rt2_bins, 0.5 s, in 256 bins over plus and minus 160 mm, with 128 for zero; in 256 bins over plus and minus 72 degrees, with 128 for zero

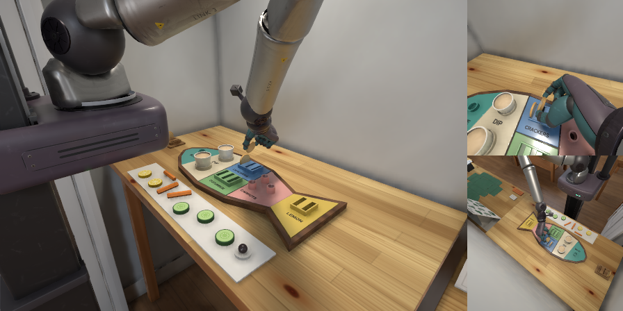R 488 57 110, 0 57 -82, 100 0 0, 20, tips 15 22 124, 15 70 125, 6 45 64, -10 43 57, -22 41 51. Base. Camera -48 -497 413, 58 70 -40, 76 -65 -2

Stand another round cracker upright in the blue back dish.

0 128 125 112 128 128 128 242 128 128 128 128 128 128 128 128 128 128 128 128 128 128 128 128 128 128
